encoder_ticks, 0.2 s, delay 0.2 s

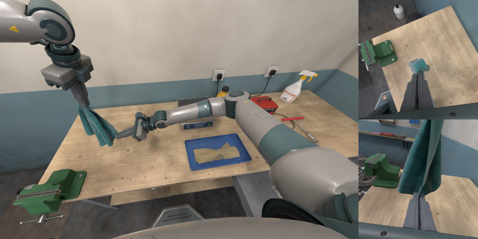R joints 74 13 -102 97 69 -11 2, 529 257 1053, 3 91 -40, 100 -3 0, 2. L joints 127 44 -114 117 -77 95 -40, 534 303 1277, 8 29 -95, 97 -26 0, 2. Torso joints 857. Base. Head -8 48. Camera 135 -9 1581, 66 -9 -75, -14 -99 0
2884,2196,886,3157,2836,1928,2070,2,3496,2550,749,3374,1176,3134,1595,2,857,0,0,2048,1957,2595

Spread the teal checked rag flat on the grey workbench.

2933,2183,821,3160,2684,1975,2266,5,3495,2550,748,3375,1175,3133,1596,3,859,0,0,2048,1957,2595
